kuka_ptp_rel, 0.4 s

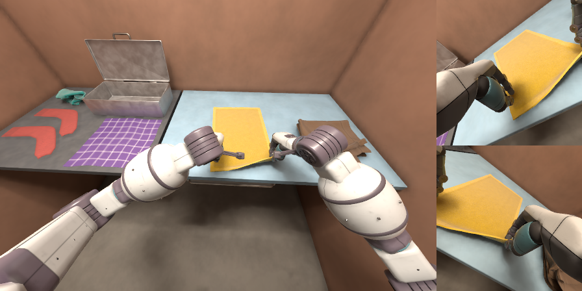R joints 40 40 -18 135 26 -93 36, 590 -214 909, 5 0 -100, 100 6 5, 0, tips 22 52 151, 28 70 154, 6 64 151. L joints 61 30 -51 132 14 -104 59, 583 29 904, 5 0 -100, -100 1 -5, 1, tips 20 -48 151, 30 -70 155, 5 -69 155. Torso joints 452. Base. Head 3 49. Camera 208 4 1406, 66 3 -75, 5 -100 0

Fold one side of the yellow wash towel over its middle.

L: PTP_REL {A1 -0.15, A2 -0.36, A3 -0.17, A4 -0.23, A5 -0.33, A6 -0.38, A7 0.38}
L: GRIP(14.3)
L: SET_thumb({thumb_x 0.8, thumb_y 4.3, thumb_z 0.9})
L: SET_index({index_x 0.0, index_y -2.4, index_z 0.1})
L: SET_middle({middle_x 0.9, middle_y -5.0, middle_z 0.0})
